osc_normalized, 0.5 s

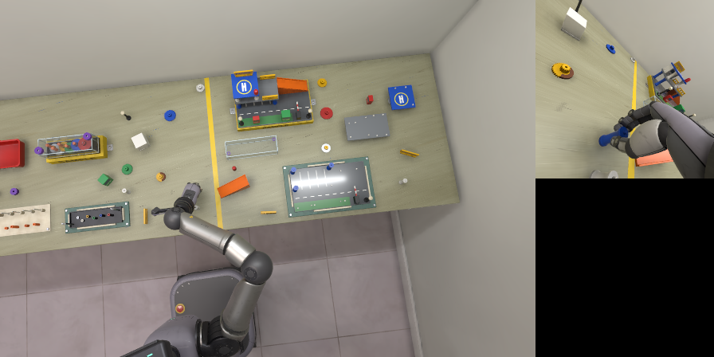R 541 -92 49, -1 0 -100, 91 -41 -1, 6, tips 13 30 104, 20 49 106, 6 50 105, -8 34 53. Base. Camera 353 -340 1319, 16 -2 -99, -14 -99 0

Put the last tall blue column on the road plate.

[-0.106, -0.127, 0.381, 0.002, 0.001, 0.014, 1.00, -0.004, -0.010, 0.001, 0.001, -0.006, -0.001, 0.000, 0.000, 0.000, 0.000, 0.000, -0.013, 0.000, 0.000, 0.000]
